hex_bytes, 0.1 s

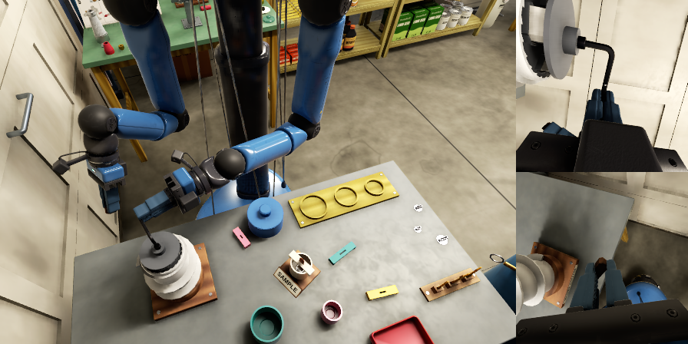R -399 655 402, -13 90 -41, -74 19 64, 15. L -266 561 320, -81 -1 -59, 0 -100 1, 6. Base. Camera 1620, -3 80 60, 100 3 0

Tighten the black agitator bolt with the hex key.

800800800800800800E5F8088007D38007737FFFFF800800800
